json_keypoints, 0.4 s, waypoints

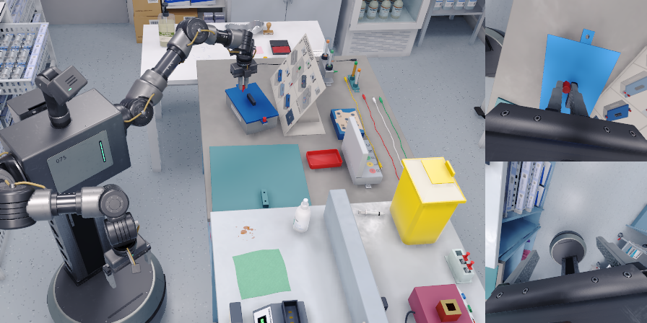R 555 -100 253, 0 0 -100, 0 -100 0, 110. L 18 845 143, 1 0 -100, 33 95 0, 14. Base. Camera 1319 -423 1532, -49 49 -72, 68 74 4
{"right": {"points": [555.2, -99.7, 372.9, 555.2, -34.8, 252.9, 555.1, -164.8, 252.9]}, "left": {"points": [16.8, 845.4, 262.9, 23.3, 861.4, 142.9, 12.1, 829.0, 142.9]}, "base": [0.0, 0.0, 0.000]}

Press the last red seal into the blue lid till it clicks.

{"right": {"points": [555.3, -99.6, 372.9, 555.3, -34.7, 252.8, 555.2, -164.7, 252.9]}, "left": {"points": [-54.1, 892.7, 257.1, -50.5, 902.6, 137.2, -57.1, 883.3, 137.1]}}
